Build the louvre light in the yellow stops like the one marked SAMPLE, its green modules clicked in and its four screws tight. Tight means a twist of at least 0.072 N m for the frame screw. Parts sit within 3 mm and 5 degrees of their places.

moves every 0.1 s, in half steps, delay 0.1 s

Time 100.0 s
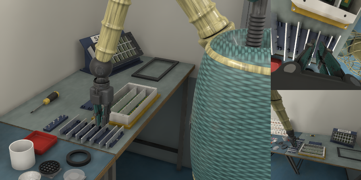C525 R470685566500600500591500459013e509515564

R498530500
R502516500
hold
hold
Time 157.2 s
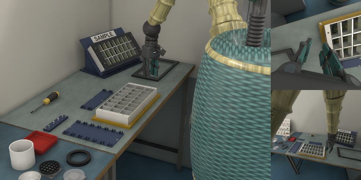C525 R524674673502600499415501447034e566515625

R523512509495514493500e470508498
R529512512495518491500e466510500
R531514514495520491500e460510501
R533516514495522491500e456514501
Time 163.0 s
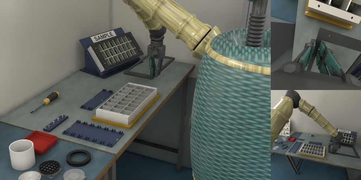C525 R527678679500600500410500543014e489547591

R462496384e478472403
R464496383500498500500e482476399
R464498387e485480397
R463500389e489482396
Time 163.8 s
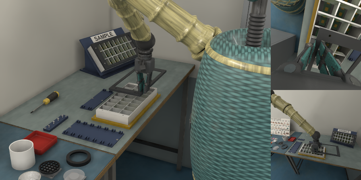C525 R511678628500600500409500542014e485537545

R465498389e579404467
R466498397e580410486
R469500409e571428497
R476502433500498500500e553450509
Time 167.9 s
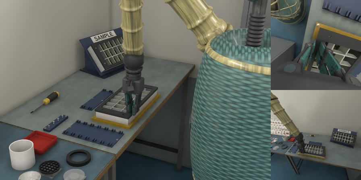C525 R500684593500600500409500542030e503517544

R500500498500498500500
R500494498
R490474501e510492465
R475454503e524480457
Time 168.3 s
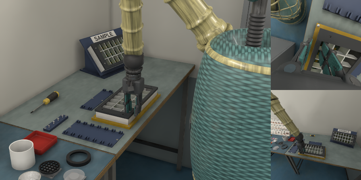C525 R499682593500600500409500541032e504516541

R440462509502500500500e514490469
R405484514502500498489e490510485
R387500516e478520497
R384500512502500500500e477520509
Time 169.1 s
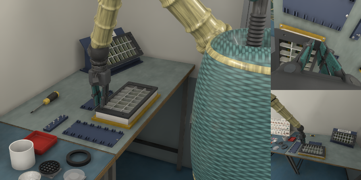C525 R455677597502600502409501541021e496524536

R384500506502498502500e465538506
R389502504e468536516
R401516502e465540524
R419530504e462546517
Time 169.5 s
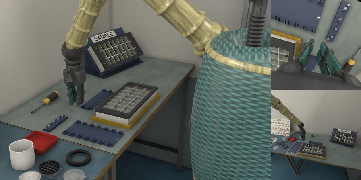C525 R431678598502600503409501540021e488533539

R455538503e468540512
R486536500e482524512
R502522500e493510509
Re500502504
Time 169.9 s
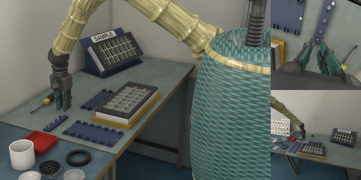C525 R425685598502600503408500540021e484539541

hold
R500500498
hold
hold
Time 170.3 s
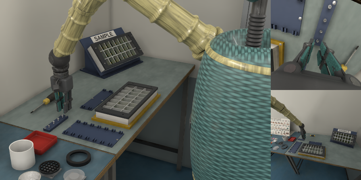C525 R425685598501600503408500540021e484539541

R500512500
R500522500
R498526498502502498500
R498522498502502500479
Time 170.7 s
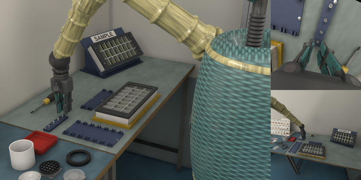C525 R425689599501600503409500541021e482542541

R498512498
R500504500500500500500
hold
R500498500
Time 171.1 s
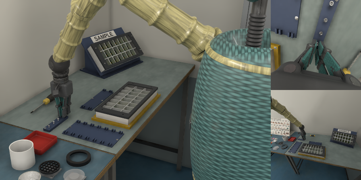C525 R425691598501600504409500541008e481543542

R500482500
R502462500
R506436501500498500500
R513424506500492500500
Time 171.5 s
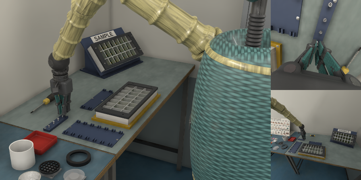C525 R425685598501600504409500541008e485538540

R547440528498474500500
R582464553498458498500
R601486567498448498500
R604496567500444500500
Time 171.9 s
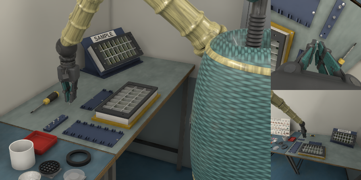C525 R438674607501600504402500518008e496524552

R605500563500444500500
R605500563500446498500
R603500565500446498500
R603500565500444500500
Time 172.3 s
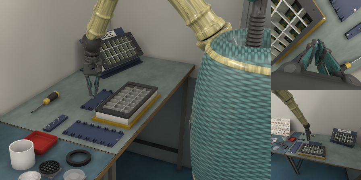C525 R461674621499600503403500476008e512515576

R603500565500444500500
R603498565502444498500
R603498565502444498500
R603500563500446498500
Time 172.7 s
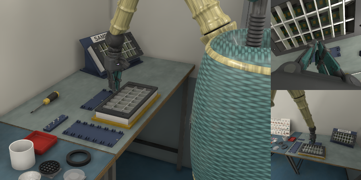C525 R484674636497600503422500437008e532511598

R605500565500446500500
R603500565500446500500
R595500560502448498500
R584504553502454498500
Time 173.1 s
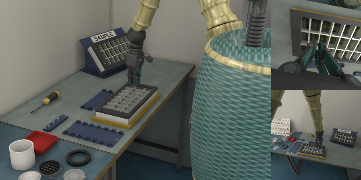C525 R507674651496600501455499411008e556511615

R562510540502468498500
R537514525502482498500
R517510512
R504502502500498498500
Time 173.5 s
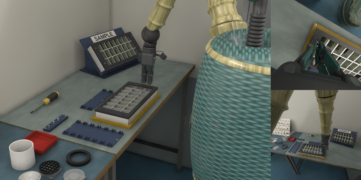C525 R519677658496600501475500403008e565513622

hold
hold
R500498500
R504498502
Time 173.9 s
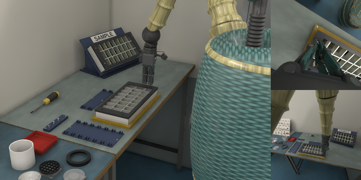C525 R519677658497600501476500403008e565513622

R508496503502502500500
R506500503
R502504500
R500508500
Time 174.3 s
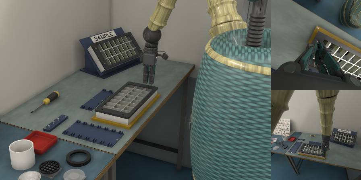C525 R520677659497600501475500403008e565513622

R500508500
R500508498
R500508498
R500498498
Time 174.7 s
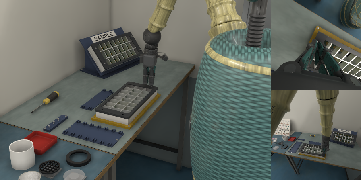C525 R520679659497600501475501403008e563514622

hold
R500500500
hold
hold
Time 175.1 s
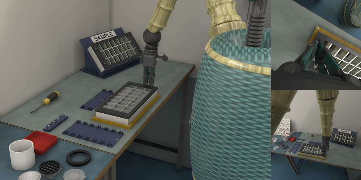C525 R520679659497600501475501403008e564514622

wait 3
R500502498
R500504498
R500506498
hold
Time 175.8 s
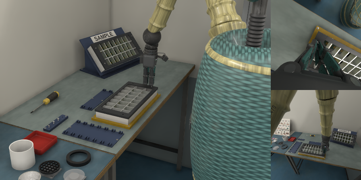C525 R520679659497600502475501403008e563514622

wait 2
R500508500
R500506500
R500506498500500502500
R502506500
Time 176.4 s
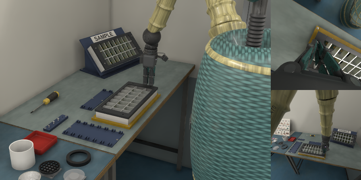C525 R520679659496600501475501403008e563514622

R502506498
R500506498
R498506498
hold
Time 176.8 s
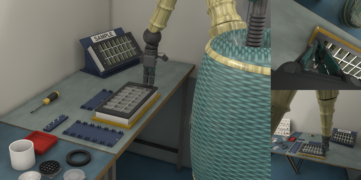C525 R520679659497600502475501403008e563514622

R496504500
R498504502
hold
R500506502
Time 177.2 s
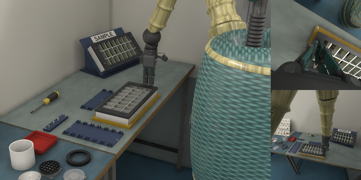C525 R520679659497600501475500403008e564514623

R500506500
R500506500
R500504500500502500500
hold
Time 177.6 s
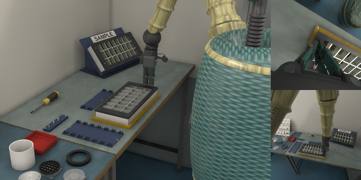C525 R520680659496600501474500403008e563515623

R498502498
R498504498500500502500
hold
R500504500
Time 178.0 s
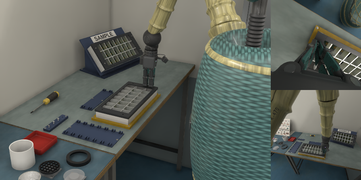C525 R520681659496600501474499404008e564515624

R500506500
hold
R498504500498500502500
R498504500
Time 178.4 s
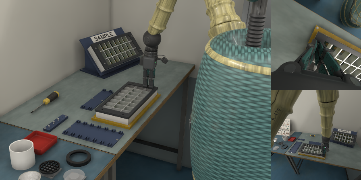C525 R520681659496600500474499404008e563516625

R500506498500500502500
R500508498500500500500
hold
R500506498500500500500
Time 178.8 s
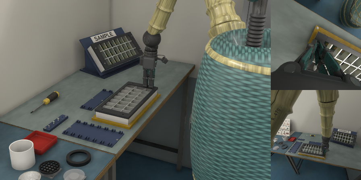C525 R520681659497600501474500403008e562516624

R502506498500500500500
hold
R500500500500500500500
hold
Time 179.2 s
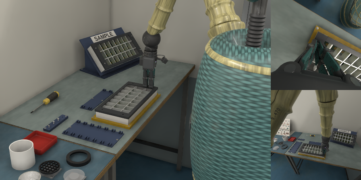C525 R520681659497600501474500403008e561516624

hold
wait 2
R500500498500500500510
R500500498500500500505
hold
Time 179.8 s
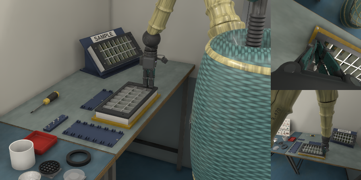C525 R520681659497600501474500403018e561516624

R497500496500500498500
R493500491499498496500
R499500490
R511500491498498498500
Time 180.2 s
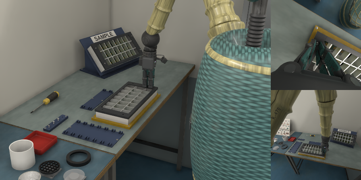C525 R519681658499600500475500403014e560516623

R524500489
R530500488
R534500486
R536498486
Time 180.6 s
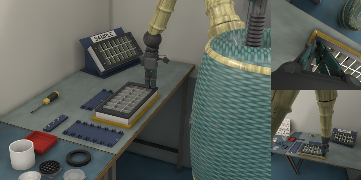C525 R524681657499600500476500403014e562515623

R535500492
R521500509
R498500516
R476500513
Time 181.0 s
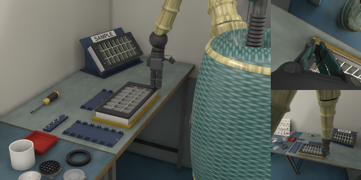C525 R529681657500600500475499403014e566515624

R464500514
R462500511
R460500511
R463500509
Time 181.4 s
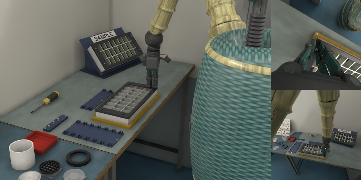C525 R523681659501600499475499403013e561516624

R467500504
R481500488
R504500480
R524500485
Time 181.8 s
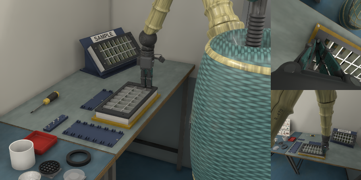C525 R517681659500600500475500403014e558516623

R534500486
R538500485
R538500485
R538500485
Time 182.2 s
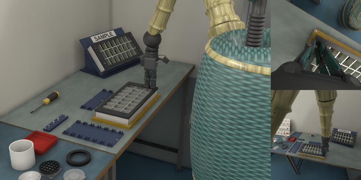C525 R524681657499600501476500403014e562515622

R535500492
R521500509
R498500516
R476500513
